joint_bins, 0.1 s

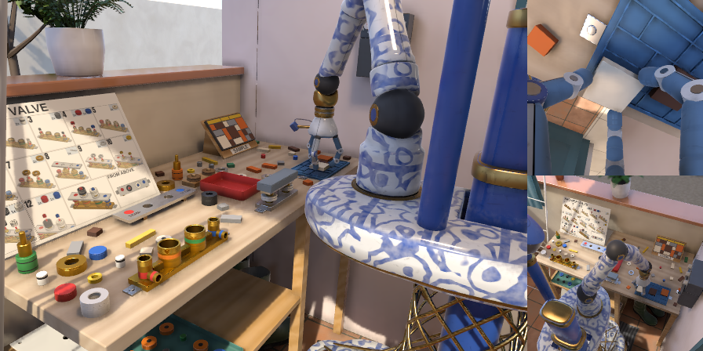R joints 52 24 9 126 -7 31 54, 324 -251 825, 0 0 -100, -2 -100 0, 53, tips 0 -34 146, 31 17 146, -30 16 146. Torso joints 485. Base. Camera -123 893 1193, 47 -82 -32, -86 -50 3

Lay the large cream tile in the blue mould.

127 128 127 128 128 127 130 69 128 128 128 128 128 128 128 128 128 128 128 128 128
